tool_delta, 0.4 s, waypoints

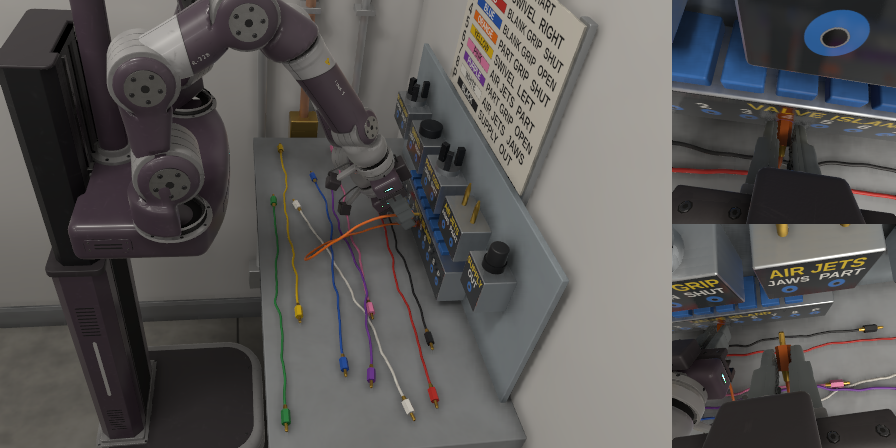R 195 691 853, 52 85 10, 19 0 -98, 15. L 239 827 989, 65 76 6, 10 0 -100, 15. Base. Camera 888, 6 65 76, 100 -9 0

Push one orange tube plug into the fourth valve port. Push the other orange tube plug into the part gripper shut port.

R500500500500500500486 L503500500500501500515
